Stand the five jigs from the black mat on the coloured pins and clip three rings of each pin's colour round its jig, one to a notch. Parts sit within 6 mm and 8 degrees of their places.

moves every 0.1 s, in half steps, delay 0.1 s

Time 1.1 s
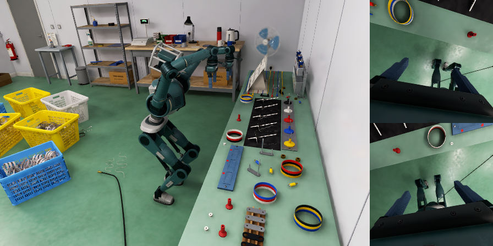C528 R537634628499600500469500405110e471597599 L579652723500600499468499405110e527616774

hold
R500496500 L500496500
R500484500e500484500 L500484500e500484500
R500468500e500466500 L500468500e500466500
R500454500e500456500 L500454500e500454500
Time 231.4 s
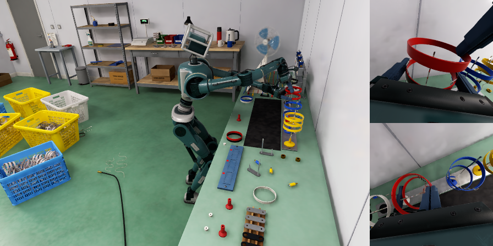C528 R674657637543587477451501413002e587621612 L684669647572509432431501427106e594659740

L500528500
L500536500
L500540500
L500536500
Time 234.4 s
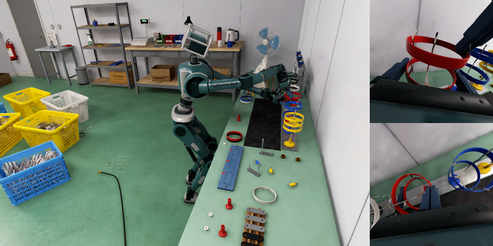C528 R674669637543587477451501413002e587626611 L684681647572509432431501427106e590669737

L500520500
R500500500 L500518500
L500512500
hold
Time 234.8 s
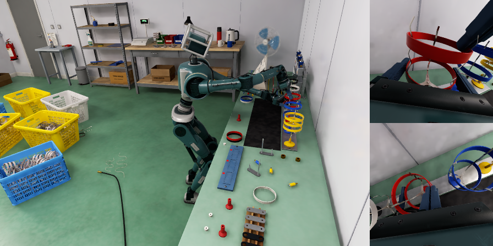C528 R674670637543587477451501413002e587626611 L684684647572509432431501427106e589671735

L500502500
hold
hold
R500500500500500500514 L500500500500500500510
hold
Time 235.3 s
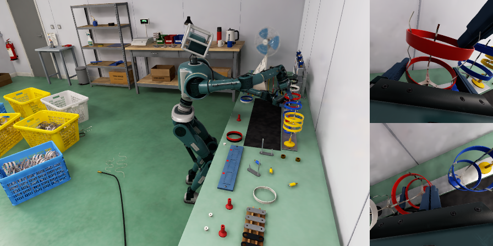C528 R674670637543587477451501413002e587626611 L684685647572509432431501427106e588672735

hold
hold
R500492500 L492498506
R500478500 L480498520
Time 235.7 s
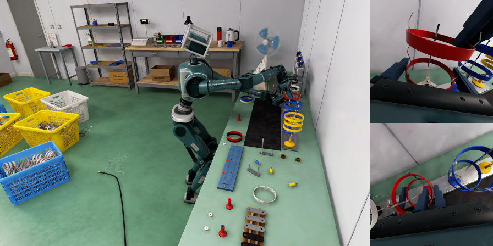C528 R674670637543587477451501413016e587626611 L684685647572509432431501427110e588672735

R500456500 L460496539
R499436502 L443492556e494506604
R499434502 L433478564e493492614
R499444502 L432464565e492478610
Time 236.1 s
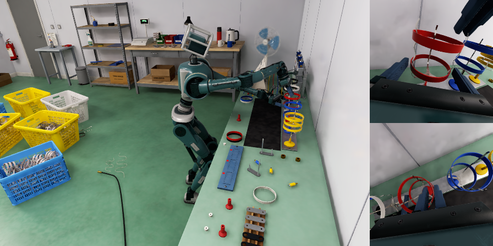C528 R674662637543587477451501413016e587622612 L676684654573509432431501427110e588674749

R500468500 L434446560
R501486498 L439432558
L448434550
R500500500 L460446539
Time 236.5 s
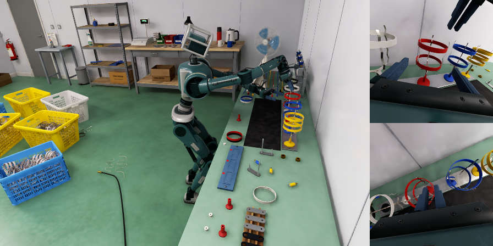C528 R674654637543587477451501413016e586619613 L662674667573509432432501427110e586667770

L475466523
L489484509
hold
hold
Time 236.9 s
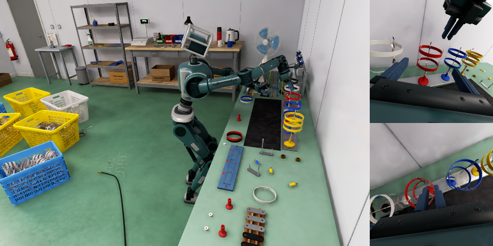C528 R674654637543587477451501413016e586619613 L656666673573509432431501427110e585662778

hold
L493506520502494507460
L486516543504488514460
L478524571506482521460e479472551
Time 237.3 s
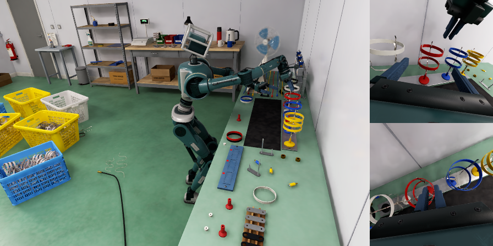C528 R674654637543587477451501413016e586619613 L656667675574512434433499425104e584661779

L470530588507478525460e473466558
L467532599509474529460
L465534600509472529460
L464536599509474529460
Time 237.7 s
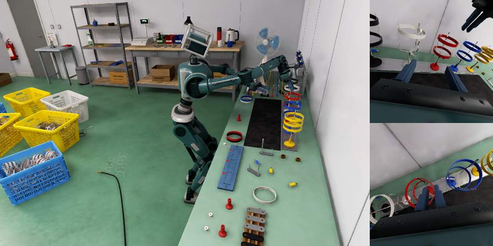C528 R674654637543587477451501413016e586619614 L649673694580529448447492415068e579655791

L464536599510474530460
L464534602510474530467e459468544
L463534600509472529500e457470542
L463534600509472529500
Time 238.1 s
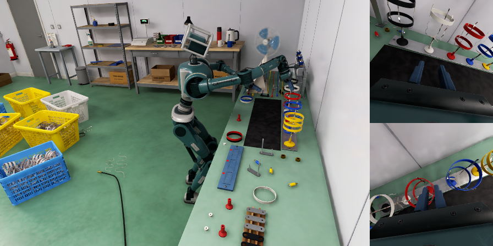C528 R674654637543587477451501413016e586619614 L642680715580549466467489406032e570650801

L461536599509474529500
L461534599509474529500
L460534600510472530500
L461532599510474530500
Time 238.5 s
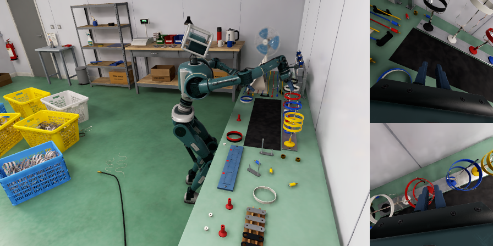C528 R674654637543587477451501413016e586619613 L633688735573566484488490401022e560646810

L460532598509474529500
L458532599509474529500
L458530596509474529500
L467524580506478524500
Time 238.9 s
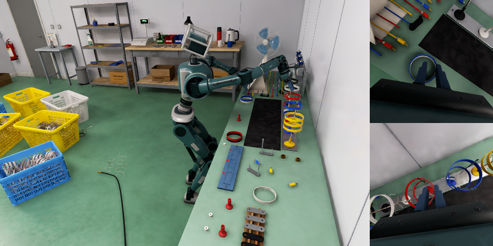C528 R674654637543587477451501413016e586619613 L624694756559581501508496400022e550643815

L477518557504484517500
L488510529503492508500
L496504510
L499502502502498501500
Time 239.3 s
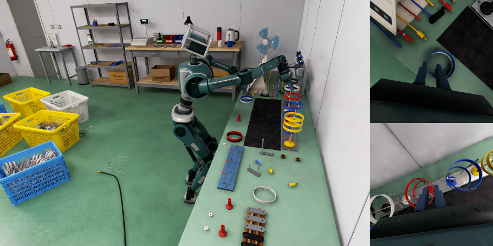C528 R674654637543587477451501413016e586619613 L620697766550586509518500402022e544641817

L500500500
hold
hold
hold
L503514503
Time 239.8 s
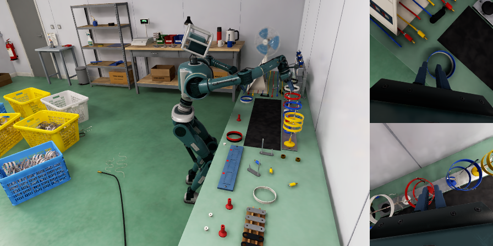C528 R674654637543587477451501413016e586619614 L620697766549587509519500402022e544641817

L506530508
L509548514501500498500
L512554513e508506497
L511554509
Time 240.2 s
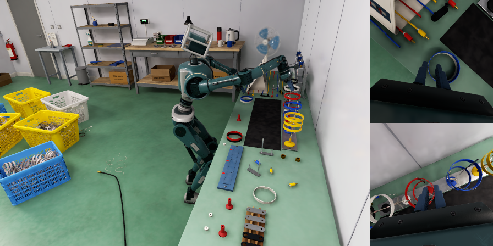C528 R674654637543587477451501413016e586619614 L622705768550586510519501402022e545643817

L510544506
L507534504
L506522502
L503510500
